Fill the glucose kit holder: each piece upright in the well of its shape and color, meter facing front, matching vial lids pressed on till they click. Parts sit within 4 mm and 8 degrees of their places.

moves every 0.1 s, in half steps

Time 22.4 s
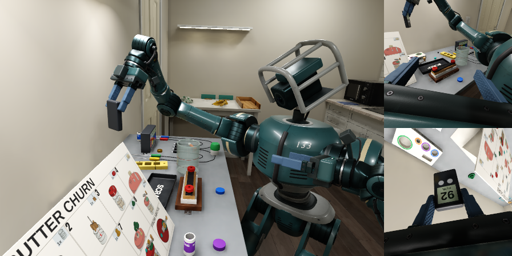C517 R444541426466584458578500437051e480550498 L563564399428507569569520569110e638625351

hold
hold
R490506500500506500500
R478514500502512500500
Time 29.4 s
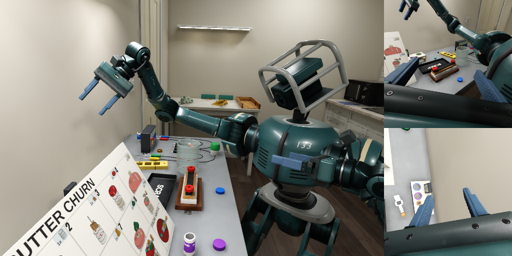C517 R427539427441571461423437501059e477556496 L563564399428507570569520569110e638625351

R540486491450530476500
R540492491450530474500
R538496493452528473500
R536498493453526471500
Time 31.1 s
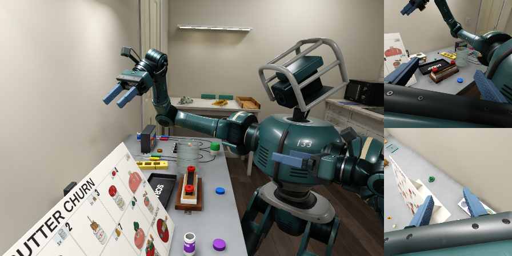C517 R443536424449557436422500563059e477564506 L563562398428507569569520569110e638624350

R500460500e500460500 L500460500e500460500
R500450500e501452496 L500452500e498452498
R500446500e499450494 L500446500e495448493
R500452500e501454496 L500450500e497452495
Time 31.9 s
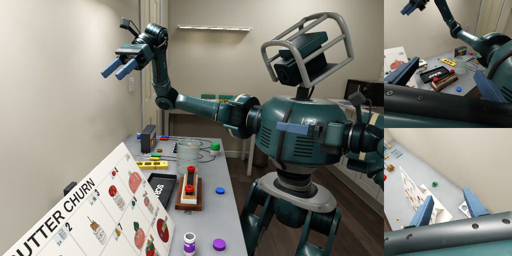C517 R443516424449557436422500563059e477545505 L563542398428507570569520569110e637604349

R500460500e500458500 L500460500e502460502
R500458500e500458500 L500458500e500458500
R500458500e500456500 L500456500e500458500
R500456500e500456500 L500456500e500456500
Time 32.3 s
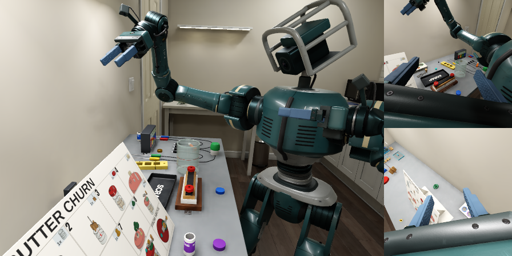C517 R443507424449558436422500563059e477536505 L563533398428507569569520569110e637595349

R500456500e500456500 L500456500e500456500
R500458500e500456500 L500458500e502458500
R500458500e500458500 L500458500e500458500
R500460500e500458500 L500460500e500460500
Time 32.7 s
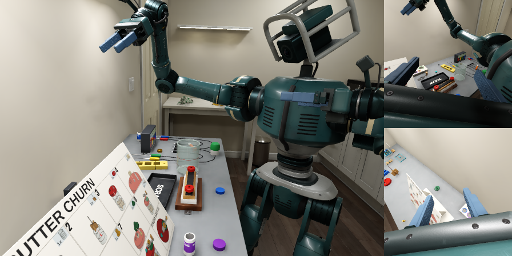C517 R443498424449557436422500563059e477527505 L563523398428507569569520569110e637586349

R500464500e500462502 L500464500e501464504
R500474500e500468508 L500474500e506472509
Le507486507
hold
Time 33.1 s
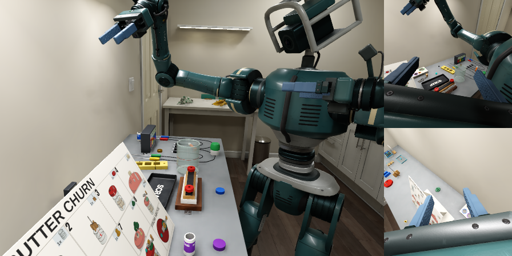C517 R443493424449557436422500563059e477520506 L563519399428507569569520569110e638581351

hold
hold
L500498500
hold
R500498500 B498497494
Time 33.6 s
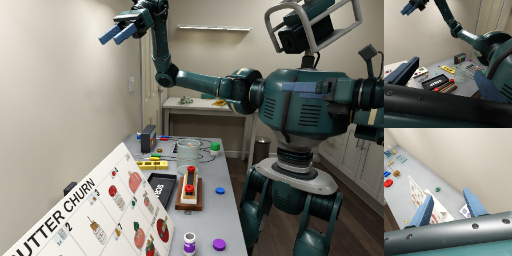C517 R443493424449557436422500563059e477520506 L563519399428507569569520569110e638581351

B494490480
B488482462
B483475448
B481471441
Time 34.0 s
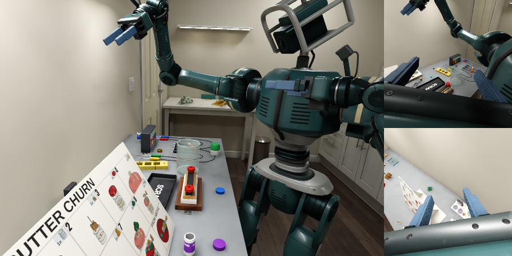C517 R439493447443558442429500570059e480520526 L556519410436507576576520562110e625581355

B481472442
B484476448
B488482462
B494490479
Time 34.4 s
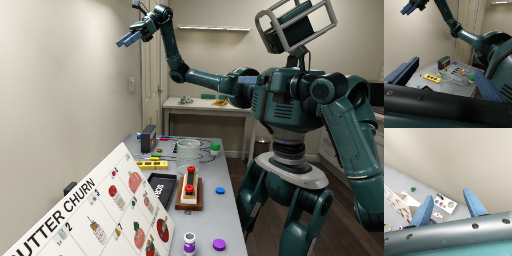C517 R436493485435557451440500580059e489520556 L546519431448507585584520550110e607581365

B497495490
B498492485
B495484471
L498498508 B492476457
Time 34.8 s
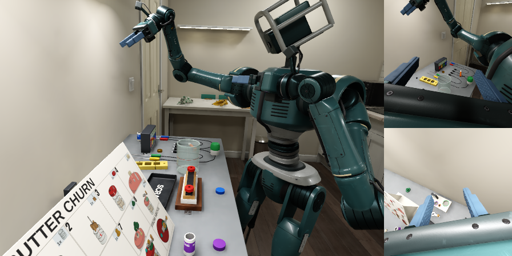C517 R436493496432558455444500583059e492520565 L543519436452507588587520546110e600581369

B490471448
B490469445
B490471449
B491476457
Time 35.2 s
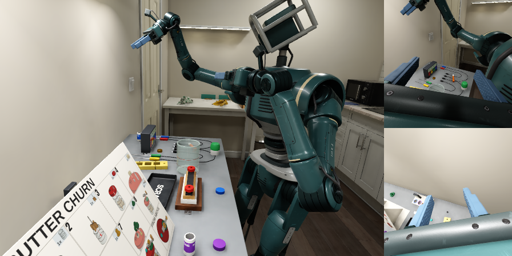C517 R438493535426557465458500591059e504520594 L534519459466507594593520532110e580580383

B494483469
B497491484
B499495491
B500492485
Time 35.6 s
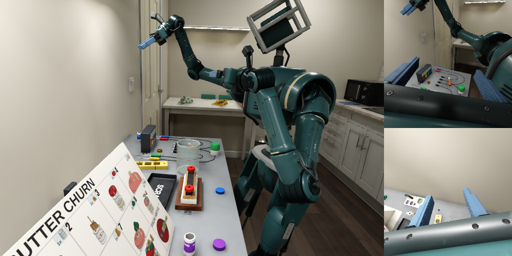C517 R440493550424557470463500593059e510520605 L532519469472507596594520526110e573580390

B500483470
B498475457
B497470449
B497469447
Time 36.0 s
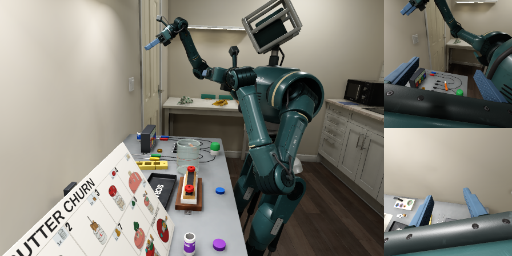C517 R445493576421558479474500597059e521520623 L527519485483507598597520515110e559580402

B498470449
B498475456
B499482467
B499490482
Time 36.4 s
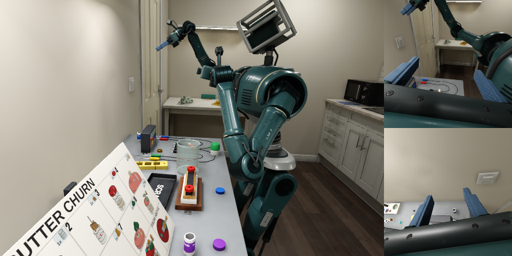C517 R454493607419557489487500599059e535520642 L523519505496507600598520502110e544580419

hold
hold
hold
hold
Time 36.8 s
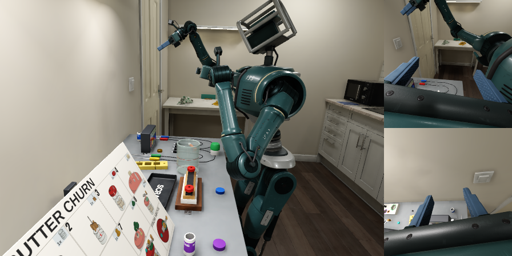C517 R455493608419557490488500599059e536520643 L523519506497507600598520501110e543580420

hold
hold
hold
L492502509496498497500
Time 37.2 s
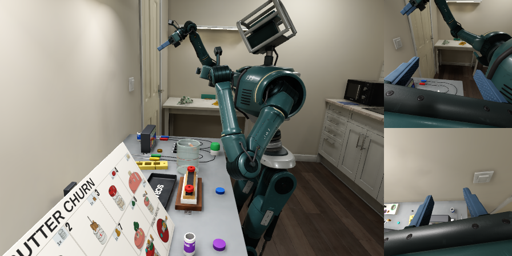C517 R455493608419557490488500599059e536520643 L523519506497507600598520502110e543580420

L482506521491498492493
L469516543484496487500
L463530564477494481493
L472550582471494480500
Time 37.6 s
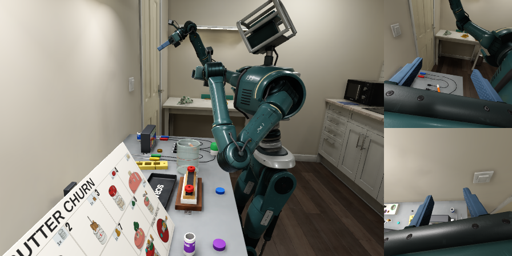C517 R455493608419557490488500599059e536520643 L517524517495521598600510503098e535574421

L485570591467496481497
L504588586468498486500
L520600577472500488500
L533608563477502494500
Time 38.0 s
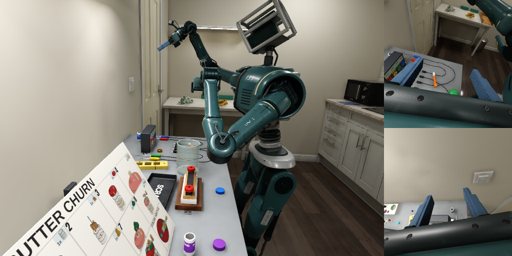C517 R455493608419557490488500599059e536520644 L518543534498542591600500502095e526570429

L538614554478502496497
L542618547480504498500
L541616538484506499500
L541618530486506499500
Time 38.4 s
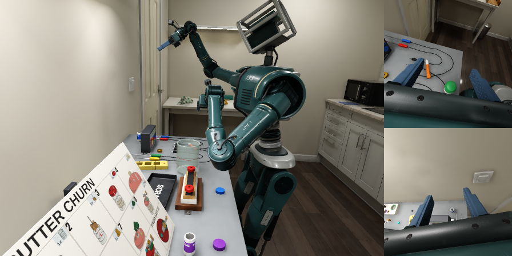C517 R455493608419557490488500599059e536520644 L527567544502554584600499499092e529579435

L540620526485506501500
L539620522487506502500
L537616517489504502500
L532602512492504500500
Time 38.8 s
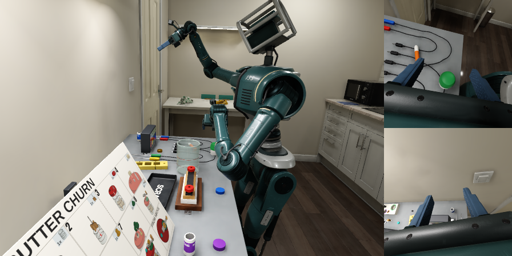C517 R455493608419557490488500599059e536520644 L535592548504561579600500495092e538588436

L523584508494504501500
L513554505496502501500
L508530502
L502512500
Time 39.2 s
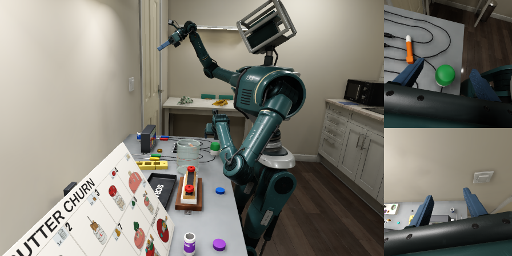C517 R455493608419557490488500599059e536520644 L538603549505563578600500494092e544592436

hold
hold
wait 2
L501512504498502500494
L503526507498502500484
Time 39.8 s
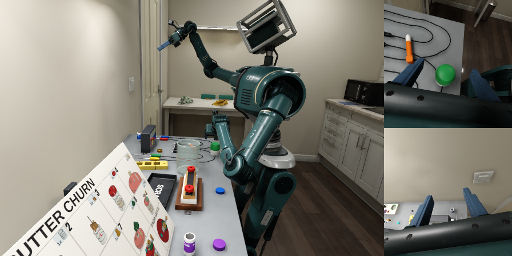C517 R455493608419557490488500599059e536520644 L538604549505563577600500494092e544592436

L504540511
L504548513500500500485
L501548515
L500542512500500500496
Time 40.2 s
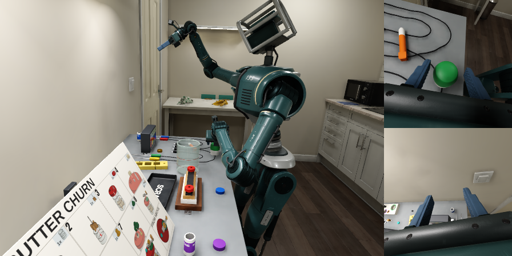C517 R455493608419557490488500599059e536520644 L538613552506563577600500493067e547595437

L500530510
L502520509
L501510504
hold
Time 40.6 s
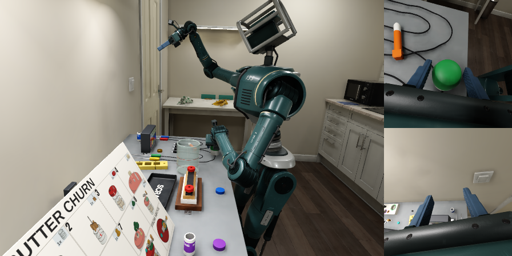C517 R455493608419557490488500599059e536520643 L538618554506563577600500493064e548596438

hold
L500500500500500500480
hold
hold
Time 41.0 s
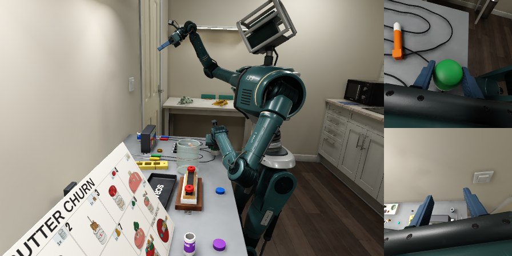C517 R455493608419557490488500599059e536520643 L538618554506563577600500493050e548596438

hold
hold
L500500500500500500493
L500500500500500500504
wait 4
L498492500500498500500
L496482499502496500500
L488462500502492500500
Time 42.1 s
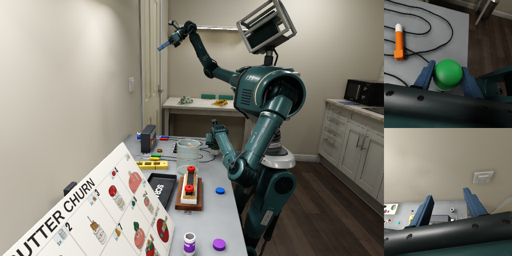C517 R455493608419557490488500599059e536520644 L538616554504563578600500494050e548596438

L476442497500486500500
L454422493500474498500
L434412485500464498500
L413412475500456498500
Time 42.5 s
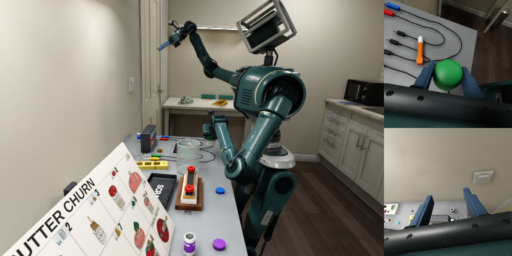C517 R455493608419557490488500599059e536520644 L529601552491563577599499512050e545595441

L401418465500452498500
L393430453503450496500
L389440442502452498500
L386454433502454498500
